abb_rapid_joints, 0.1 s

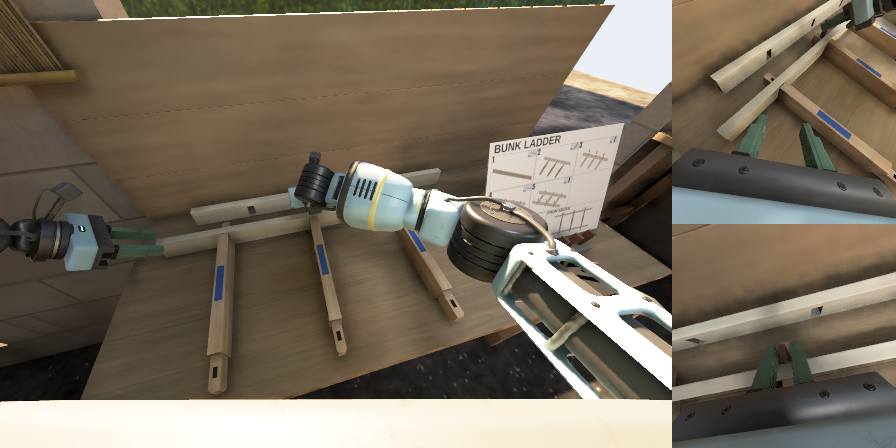R joints 101 0 -88 64 -137 62 60, 670 73 85, 62 15 -77, 24 -97 0, 19. L joints 139 91 -125 113 -69 41 -37, 476 394 144, 49 -51 -71, -71 -70 1, 46. Torso joints 422. Base. Head 0 48. Camera 184 0 528, 67 0 -74, 0 -100 0
T_ROB_R: MoveAbsJ [101.1,0.0,-88.1,64.0,-137.0,62.3,60.4], vmax, fine, tool0;
T_ROB_R: g_MoveTo 18.6;
T_ROB_L: MoveAbsJ [139.2,91.1,-125.1,112.6,-68.8,40.7,-36.8], vmax, fine, tool0;
T_ROB_L: g_MoveTo 45.7;
Set_torso [421.9];
Set_base [0.0,0.0,0.0];
Set_head [-0.1,48.1];

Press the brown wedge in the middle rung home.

T_ROB_R: MoveAbsJ [102.2,0.1,-88.1,64.4,-135.8,62.8,60.2], vmax, fine, tool0;
T_ROB_L: MoveAbsJ [139.1,91.0,-125.2,112.6,-68.8,40.6,-36.9], vmax, fine, tool0;
Set_base [0.0,-0.1,0.0];
Set_head [-0.2,48.1];
